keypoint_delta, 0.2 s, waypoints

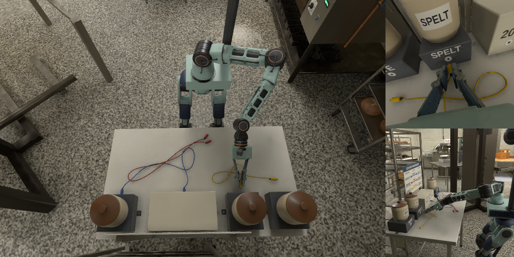R 221 1037 223, 0 54 -84, -100 0 0, 13. Base. Camera 1092, -1 89 45, 100 2 0

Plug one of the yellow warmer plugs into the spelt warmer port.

R500501490488500500514500500
